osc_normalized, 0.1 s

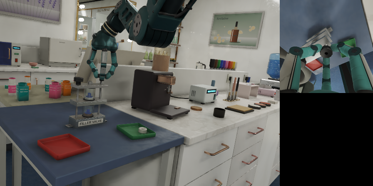R 463 -413 1063, 0 0 -100, -100 4 0, 24, tips 0 -21 151, 18 10 151, -18 10 151. Camera 104 344 1160, 26 -95 -18, -95 -28 11

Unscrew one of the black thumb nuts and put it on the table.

[-0.002, 0.005, 0.018, 0.000, 0.000, 0.000, 0.87, 0.000, 0.000, 0.000, 0.000, 0.000, 0.000, 0.000, 0.000, 0.000]
